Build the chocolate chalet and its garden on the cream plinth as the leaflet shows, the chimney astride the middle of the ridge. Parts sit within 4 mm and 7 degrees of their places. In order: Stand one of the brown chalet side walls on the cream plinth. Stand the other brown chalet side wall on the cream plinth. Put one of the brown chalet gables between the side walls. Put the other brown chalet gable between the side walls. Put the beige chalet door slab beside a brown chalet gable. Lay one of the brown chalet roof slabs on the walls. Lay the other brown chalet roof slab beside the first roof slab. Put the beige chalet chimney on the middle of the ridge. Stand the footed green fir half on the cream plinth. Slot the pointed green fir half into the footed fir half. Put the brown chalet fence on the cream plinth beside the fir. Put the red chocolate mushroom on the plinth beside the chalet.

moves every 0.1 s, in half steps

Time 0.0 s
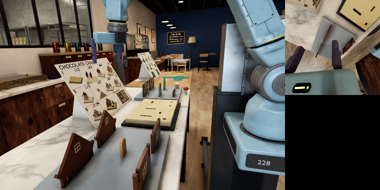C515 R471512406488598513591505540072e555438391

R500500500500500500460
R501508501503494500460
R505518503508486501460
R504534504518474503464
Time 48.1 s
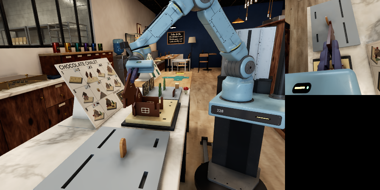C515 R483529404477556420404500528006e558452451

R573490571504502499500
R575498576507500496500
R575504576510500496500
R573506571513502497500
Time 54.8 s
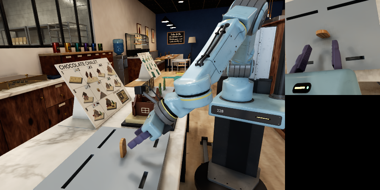C515 R486562361428566520526500596052e575482394

R492508499
R497502500
hold
hold
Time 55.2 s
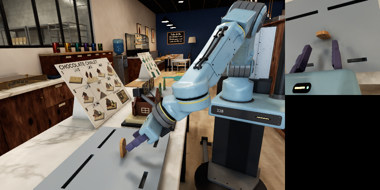C515 R486563361427566520527500596052e575484394

R496504501
R489512502500502500500
R480520502
R476524500500502500500
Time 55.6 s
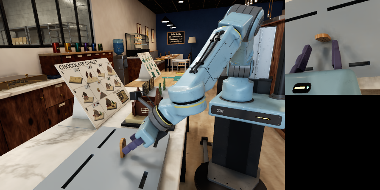C515 R482566361428566521528500596052e573486394

R477520499
R482516497
R486508496
R493504495
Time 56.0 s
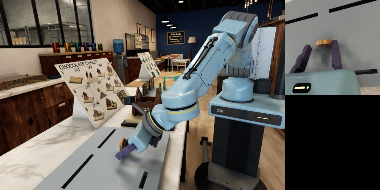C515 R479569361428566521528500596052e569491393

hold
hold
R500500500499500501475
hold
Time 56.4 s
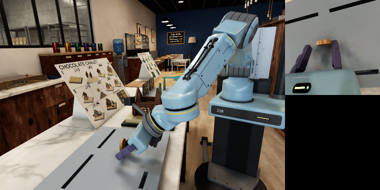C515 R479569361427566521528501596049e569491393

R500500500500500500500
hold
hold
hold
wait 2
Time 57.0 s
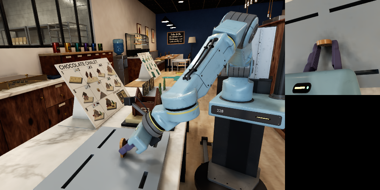C515 R479569361427566521528501596029e569491393

R500496500
R500488500
R503474503
R505462509
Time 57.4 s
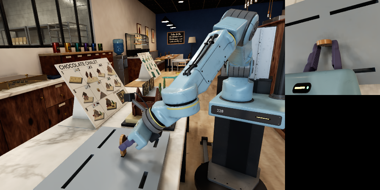C515 R479565361427566521528501596029e569489394

R516454524
R527456543
R541462565
R549470580
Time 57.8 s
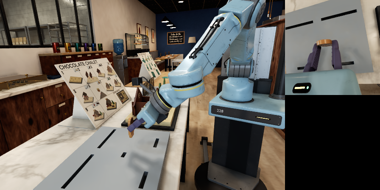C515 R486557372427566520528501596029e576476398

R555472587
R557474589
R554476588
R555474590501502499500
